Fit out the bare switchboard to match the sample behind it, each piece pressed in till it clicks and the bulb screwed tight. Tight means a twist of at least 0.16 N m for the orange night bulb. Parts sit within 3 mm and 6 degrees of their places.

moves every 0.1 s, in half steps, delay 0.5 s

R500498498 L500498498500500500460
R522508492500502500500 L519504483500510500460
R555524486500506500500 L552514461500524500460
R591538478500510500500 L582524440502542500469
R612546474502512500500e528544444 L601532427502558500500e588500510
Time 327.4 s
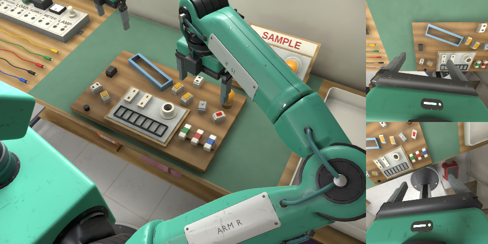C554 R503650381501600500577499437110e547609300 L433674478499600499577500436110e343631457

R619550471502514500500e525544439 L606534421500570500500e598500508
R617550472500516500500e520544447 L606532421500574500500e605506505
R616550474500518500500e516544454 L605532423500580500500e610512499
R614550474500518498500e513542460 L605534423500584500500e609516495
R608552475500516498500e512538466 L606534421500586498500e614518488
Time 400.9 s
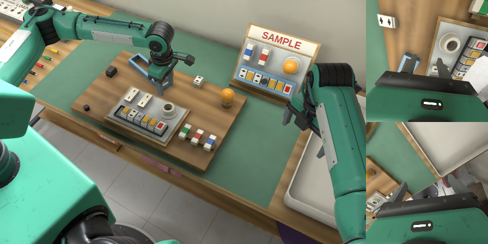C554 R566684368500600500557500418110e558633274 L479716444499600500452499412054e388660459

L527522519
L510516510
L502506502
hold
hold
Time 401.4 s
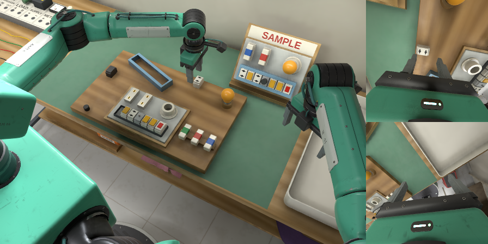C554 R567684368500600500557500418110e558633274 L501718456499600500452499412054e407661452

hold
hold
hold
L496514497
L494528497
L494534497e505514497
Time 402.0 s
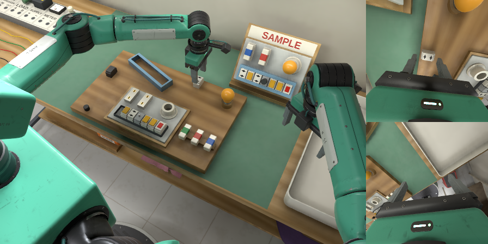C554 R567684368500600500557500418110e558633274 L502720458500600500452500412054e409662451

L496526499
L496514499
hold
hold
L498498500
L498498500500500500460
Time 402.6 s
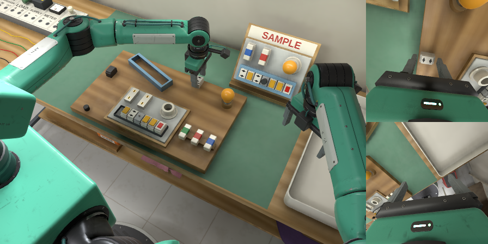C554 R567684368500600500557500418110e558633274 L502727457500600500452500412054e409665451

L498498500500500500460
L498498500500500500460
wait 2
L496498499500500500461
L496494499
L494472497
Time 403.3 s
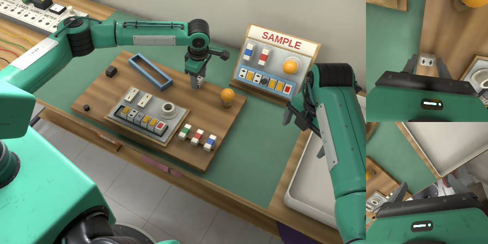C554 R567684368500600500557500418110e558633274 L502728457500600500452500412054e409665451

L489448494
L479438490
L472444487
L461454481
L452464475e460480517
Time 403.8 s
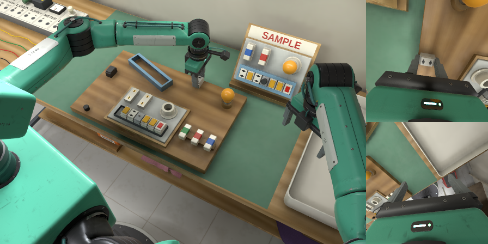C554 R567684368500600500557500418110e558633274 L502727457499600500452500412039e409664451

L438476471
L427486465
L410494455
L395498449
L386500443e407502518
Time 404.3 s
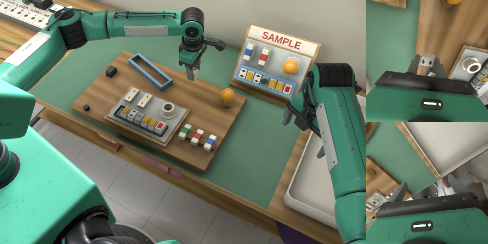C554 R567684368500600500557500418110e558634274 L495713454500600501452500412039e401658455

L385500441498502502500
L387500441
L386500443
L388504443
L396508447e419504496
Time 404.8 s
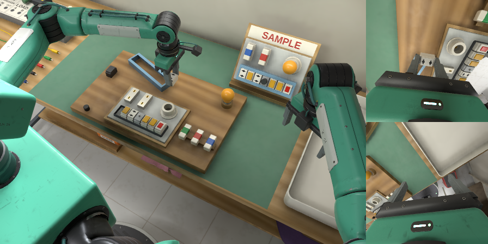C554 R567684368500600500557500418110e558634274 L473711443500600501452501412039e379658461

L418512459e436502495
L446516472e460506495
L474514485e480506498
L491506494
hold
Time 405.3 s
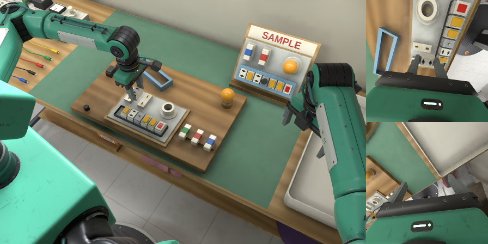C554 R566684368500600500557500418110e558634274 L444711428500600501451501413039e356659462

hold
hold
hold
hold
hold
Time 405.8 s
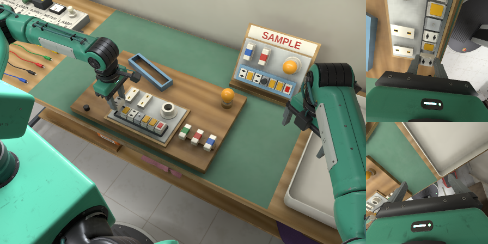C554 R567684368500600500557500418110e558633274 L435714424499600500452500413039e350660461

hold
hold
L498522500
L498542500
L498542500
L500524500
L500510498
L498504498
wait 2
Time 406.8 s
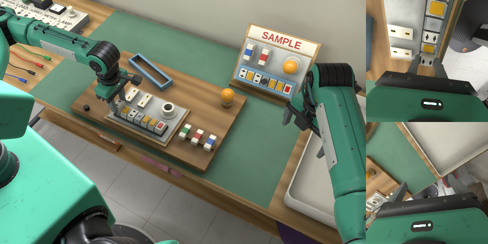C554 R566684368500600500557500418110e558633274 L435720424499600500451500413039e350663461

L498512500
L498524500
L498520500
L498516500
L498508500
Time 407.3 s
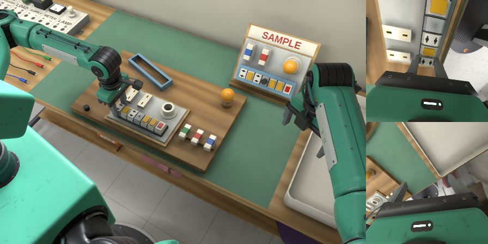C554 R566684368500600500557500418110e558633274 L435722423499600500451500413039e350664461

L498498500
L498494500
hold
hold
hold
